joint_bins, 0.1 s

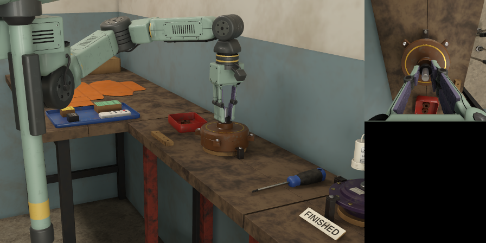R joints -25 104 82 102 75 95 33, 661 -228 906, 0 0 -100, -93 36 0, 25. Torso joints 603. Base. Camera -400 -1068 1282, 69 66 -28, 69 -72 0

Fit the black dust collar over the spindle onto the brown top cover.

128 128 128 128 128 128 128 1 128 128 128 128
